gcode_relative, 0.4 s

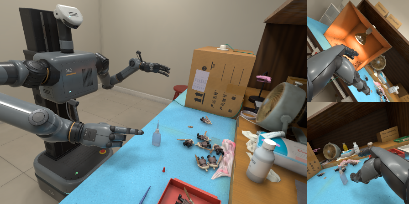R 606 -237 92, 39 82 -42, 91 -27 32, 33, tips 22 27 124, 30 113 120, 6 40 64, -13 37 59. L 452 340 182, 77 -64 -9, -64 -77 3, 96, tips 17 13 122, 29 -106 124, 6 -107 125, -18 -107 121. Camera 874 -622 414, -39 83 -40, 89 45 8

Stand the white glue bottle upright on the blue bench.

M2
